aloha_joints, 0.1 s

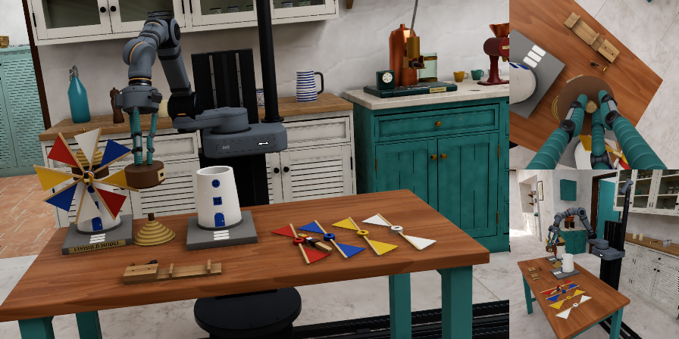R joints 73 -58 20 92 -13 57 70, 550 -265 262, 33 -7 -94, 93 -18 33, 24. Torso joints 691. Base. Camera 2079 -60 583, -97 6 -24, 9 99 -9
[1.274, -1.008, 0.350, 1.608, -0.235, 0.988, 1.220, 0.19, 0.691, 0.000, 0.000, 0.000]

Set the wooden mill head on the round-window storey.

[1.312, -1.115, 0.206, 1.731, -0.154, 1.010, 1.022, 0.14, 0.691, 0.000, 0.000, 0.000]
